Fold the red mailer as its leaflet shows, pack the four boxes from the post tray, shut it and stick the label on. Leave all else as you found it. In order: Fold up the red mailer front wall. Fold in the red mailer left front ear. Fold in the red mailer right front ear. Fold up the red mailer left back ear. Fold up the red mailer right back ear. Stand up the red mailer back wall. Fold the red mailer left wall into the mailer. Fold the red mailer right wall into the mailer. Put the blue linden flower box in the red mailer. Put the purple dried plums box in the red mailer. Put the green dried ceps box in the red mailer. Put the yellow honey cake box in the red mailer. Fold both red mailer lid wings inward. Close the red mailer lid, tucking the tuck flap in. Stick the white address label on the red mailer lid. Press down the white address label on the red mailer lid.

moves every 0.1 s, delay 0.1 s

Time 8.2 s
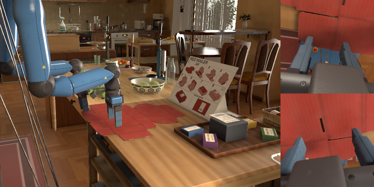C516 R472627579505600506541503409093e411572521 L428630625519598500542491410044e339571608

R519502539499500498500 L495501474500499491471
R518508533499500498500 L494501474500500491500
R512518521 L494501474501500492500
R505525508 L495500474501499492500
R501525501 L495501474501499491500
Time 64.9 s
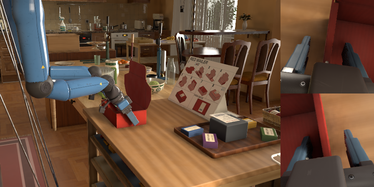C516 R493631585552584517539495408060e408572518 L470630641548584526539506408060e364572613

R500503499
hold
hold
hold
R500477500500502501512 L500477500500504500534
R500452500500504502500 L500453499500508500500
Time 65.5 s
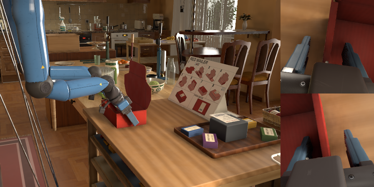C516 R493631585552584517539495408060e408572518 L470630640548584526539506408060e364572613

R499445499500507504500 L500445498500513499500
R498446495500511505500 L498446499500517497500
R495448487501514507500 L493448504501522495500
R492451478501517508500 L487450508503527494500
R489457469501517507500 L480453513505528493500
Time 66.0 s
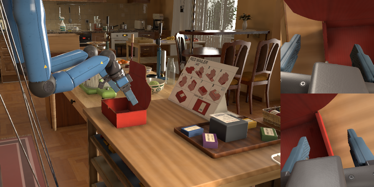C516 R492602582547587510523498403072e410572521 L469601641557581511512505401094e360572613

R487462462502516505500 L475457518505526493500
R485466456504516502500 L469462521507525494500
R484471453505515500500 L466466524509524495500
R483475451505514499500 L463471527510523496500
R484480453504513499500 L461475529511521497500
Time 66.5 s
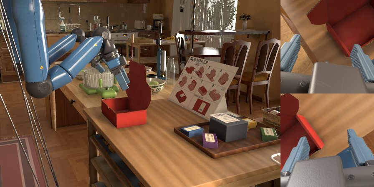C516 R485581561543590503494506400072e407572517 L454577651567574489465518408094e358572614

R490490471502508499500 L460479530512520498500
R496498490 L461483529512518499500
R500501499499501500500 L476491519508511500500
L493499507
hold
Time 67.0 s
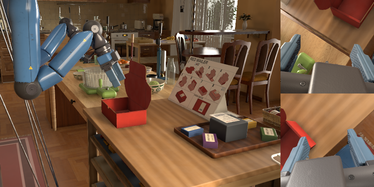C516 R480575548545589501482510402072e400572512 L435566665565574482439537430094e362571622

L500501499
hold
hold
L499501501
hold
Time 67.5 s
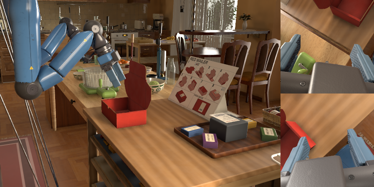C516 R480575548545590501481510402072e400572513 L435566665564574482438536430094e362571622

hold
hold
hold
L500501500 B499496504
B498490512
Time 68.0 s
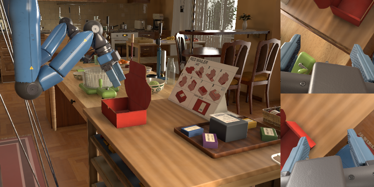C516 R480575548545590501482510402072e400572513 L435566666564574482438536430094e362571622

B496482522
B495475530
B494469537
B493464544
B492459551
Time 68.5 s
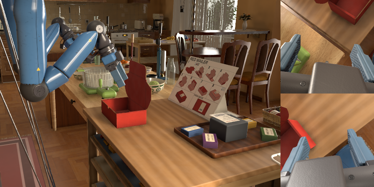C516 R484575549544590506492510401072e408572506 L426566660566574489446536424094e359571611

B492455555
B491452559
R501502499 B491450562
B491448563
B491448563
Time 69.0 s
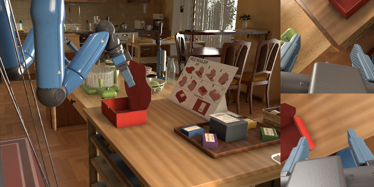C516 R492575551542589515515510402072e426572492 L410566647567574504465536414094e356571584

B491450562
B492452559
B492455555
B491460550
B494467544
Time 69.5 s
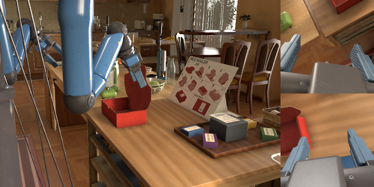C516 R501575551537589526536511408072e451572484 L400565626564574520485538409094e360571557

B495471537
B496477531
L492504506 B497483522
B497489512
hold
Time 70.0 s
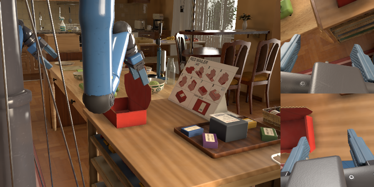C516 R502575559535589529548510413072e464572485 L392567622562574526497536407094e363571545

hold
hold
hold
hold
hold
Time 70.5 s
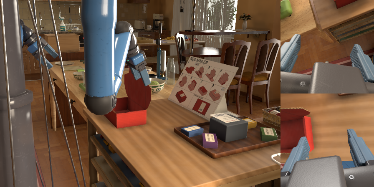C516 R503575558534589529548510413072e465572484 L393566620561574527497536407094e364571543

hold
hold
hold
hold
R497501503 L497503503
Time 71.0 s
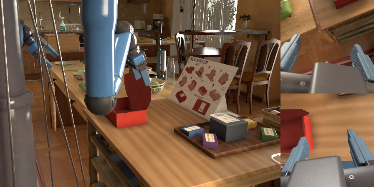C516 R503575557534589529548510413072e465572483 L394566619561574527497537407094e364571543

R497505502e496504488 L498507502e504507490
R499513501e496511488 L500513501e504514490
R500520501e496517488 L500520501e504520490
R500525502e495519486 L500525502e504522488
R499526503e495519485 L500527503e504522488
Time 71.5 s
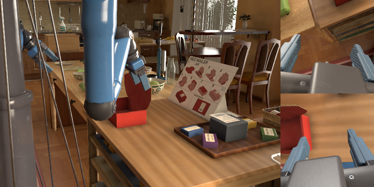C516 R503581557534589529548510413072e465577483 L393572619561574527497537407094e364575543

R499524503e495519486 L499526503e504522488
R499522503e495519488 L499524502e503522489
R499521502e495519489 L499522502e503521490
R500519502e496519490 L499519502e503521492
R500520502e495519489 L500521502e503521491
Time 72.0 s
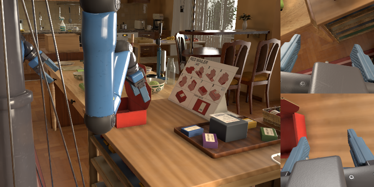C516 R502593557534589529548510413072e465588482 L393585619561574527497537407094e364587542

R499521502e496519489 L500522502e503521491
R499522502e495519488 L499522502e503521491
R499520502e496519489 L499521502e503521491
R499519502e496519490 L499520502e503521492
R499516502e497519493 L500517502e503520494
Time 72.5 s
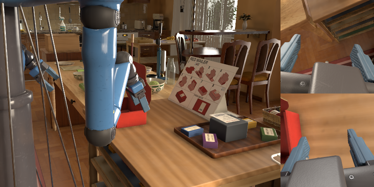C516 R503604557534589529548510413072e465599482 L393595619561574527497537407094e364597542

R500510502e497515494 L500511502e503516496
hold
L499502502
hold
hold
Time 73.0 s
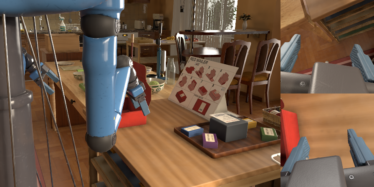C516 R503607557534589529548510413072e465605484 L393598619561574527497537407094e364603543

hold
R526502502499499498500
R553503501499499497500
R563504501499499497500
R563504502499499496500
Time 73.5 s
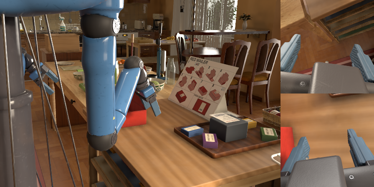C516 R518608557536589529549508413072e466605486 L393598619561574527497537407094e364603543

R563506503499498495500
R560511504497498496500
R551525503492499503500
R538537503489500510500
R520527502492500508500
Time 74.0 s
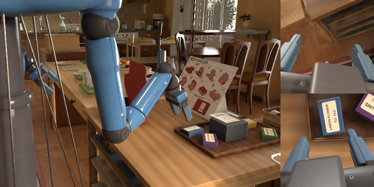C516 R549616558534591522552501414072e477603498 L393598619561574527497537407094e364603543

R506510501497500503500
hold
hold
hold
hold
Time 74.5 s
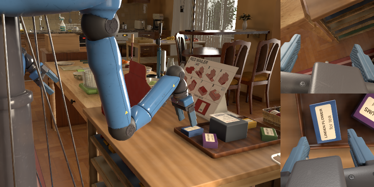C516 R552620557530594518552500414072e481602501 L393598619561574527497537407094e364603543

R500502504
R500502505
hold
R499501502
hold
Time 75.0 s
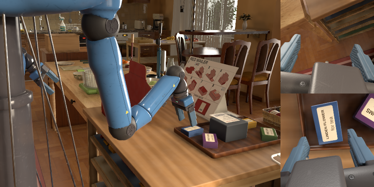C516 R553620558530594518552500414072e482602502 L393598619561574527497537407094e364603543

hold
R507513506
R514524511500500500460
R511525509500500500460
R504522504500500500460
R499513501
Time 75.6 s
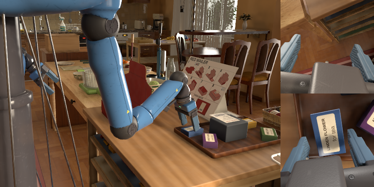C516 R557628561529594518552500414072e483601503 L393598619561574527497537407094e364603543

R498504501500500500460
R499502502499500500490
R500502502499500500490
R500502502500500500490
R499502502500500500490
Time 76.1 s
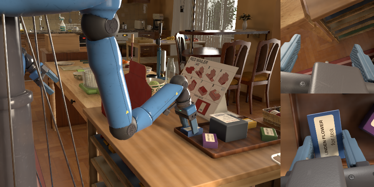C516 R557631561530594518552500414053e482602502 L393598619561574527497537407094e364603543

hold
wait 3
R500473502501500499500
R497447502502500497500
R483445501506500493500
R466457500509501490500
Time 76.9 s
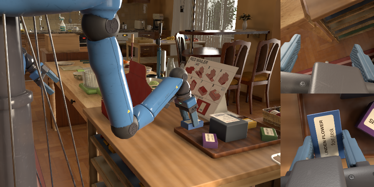C516 R556619561532593520551501414053e484601504 L393598619561574527497537407094e364603543

R449475498506502494500
R438492499502502500500
R434500500500502502500
R434502501500503503500
R433502502503503502500
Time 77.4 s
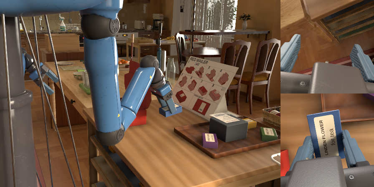C516 R528606560540588526549504413053e470604494 L393598619561574527497537407094e364603543

R434502506506502501500
R439502519507502502500
R446504534505502504500
R456505549503502504500
R464506558501501504500
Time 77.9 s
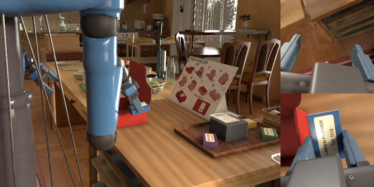C516 R495607567539586533544514411053e466605488 L393598619561574527497537407094e364603543

R470506561500501504500
R475505563500501503500
R479504564497500503500
R482505565494500503500
R486505567494501503500
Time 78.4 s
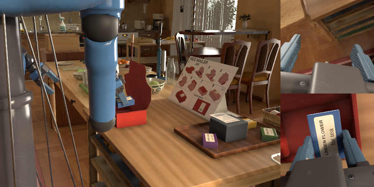C516 R479609599535589530541514410053e463599518 L393598619561574527497537407094e364603543

R489505563495501502500
R494503540
R498502515
hold
hold
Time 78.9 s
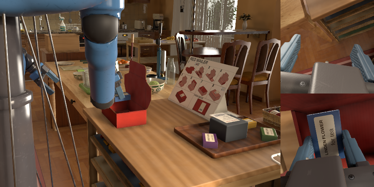C516 R475610623533592523540509409053e460587540 L393599620561574527497536407094e364603543

R502516504495500501500
R504530506491500501500
R503534505493500500500
R501532503496500500500
R500528502
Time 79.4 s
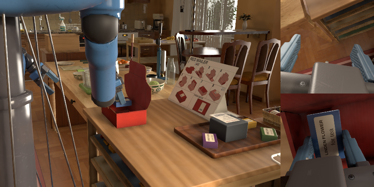C516 R476620624532594515540501408053e461586542 L393598620561574527497537407094e364603543

R500523502
R499519502
R499515503500500500516
R499510503
hold
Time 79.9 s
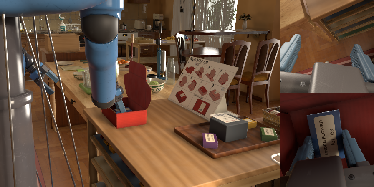C516 R477631624532594514540500408053e461586540 L393598619561574527497537407094e364603543

hold
hold
hold
hold
hold
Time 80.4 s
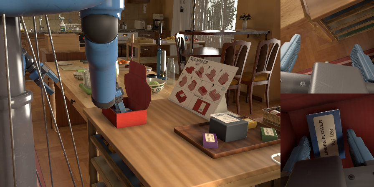C516 R476632624532594514540500408069e461587540 L393598619561574527497537407094e364603543

R500475503501500500500
R501451499503500500500
R507457483507498499500
R515473466510497498500
R519485454507494497500
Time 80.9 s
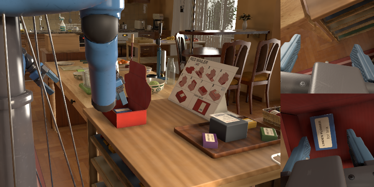C516 R479615618532592522542507409069e462589537 L393598620561574527497536407094e364603543

R521492446502491496508
R522496443499489495500
R521498443497489495500
R521498443497490495500
R522499442497490495500
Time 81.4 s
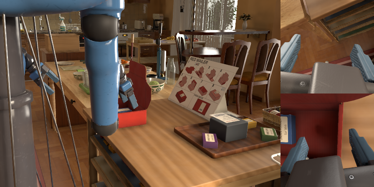C516 R490610587533589531558506419077e466602509 L393598619561574527497537407094e364603543

R526499445497489495500
R529499449497489495500
R538500460497487494500
R549501473497485493500
R558501479497485493500
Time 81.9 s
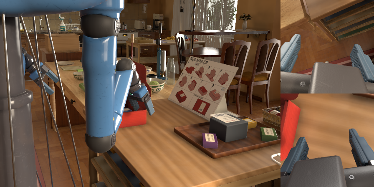C516 R508609560534588535576497435077e465605483 L393598619561574527497537407094e364603543

R563501480497485493500
R564501477497485493500
R562501474497486493500
R558501473497487493500
R554501473497487493500
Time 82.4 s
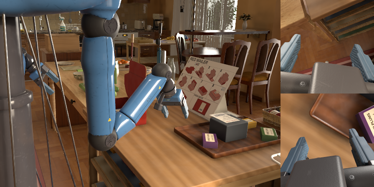C516 R542610546532586540590485459077e466605486 L393598619561574527497537407094e364603543

R550502472497485493500
R546504472497484493500
R542517477495488501500
R537534485492494512500
R524530493494498512500
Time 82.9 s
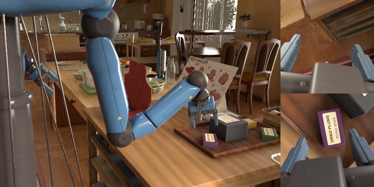C516 R568615532524587542597481485077e481603491 L393598619561574527497537407094e364603543

R509513498497500505500
hold
hold
hold
hold
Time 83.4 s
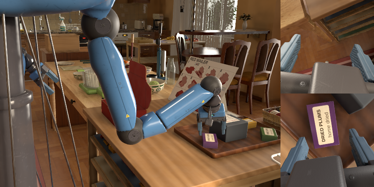C516 R572620530517591539598488486077e490601492 L393598619561574527497537407094e364603543

R500507513498501505500
R500513522496501509500
R499517518496501509500
R499519511497501506460
R499518506498500503460
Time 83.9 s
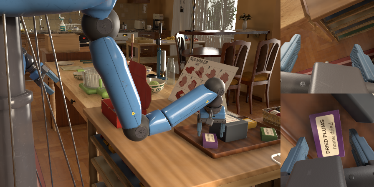C516 R572626537506594534599499485077e494600496 L393598619561574527497537407094e364603543

R499514503500500501460
R499509501
R499504501500500499460
R499501501499500499460
R499501502499500500490
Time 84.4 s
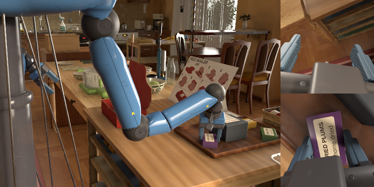C516 R572631537506594534599500485057e494600496 L393598619561574527497537407094e364603543

R499501502500500500490
R500501501500500500490
R500501501
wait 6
R499500501
hold
R499500501
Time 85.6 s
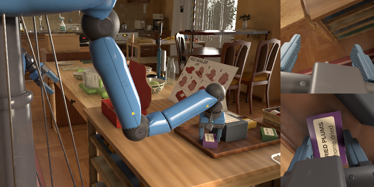C516 R572631537505594534599500485057e494600496 L393598619561574527497537407094e364603543

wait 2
R499473502501500497500
R497448503503500493500
R486445505506501487500
R473455508509504484500
R456474512507510492500
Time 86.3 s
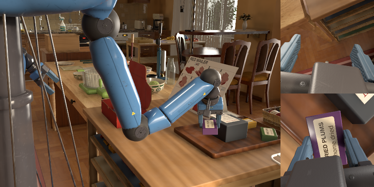C516 R570613537516591538598489483057e492600496 L393598619561574527497537407094e364603543

R443492515505516502500
R439500516504518505500
R439501518503517506500
R439502520503516506500
R439502522503516506500
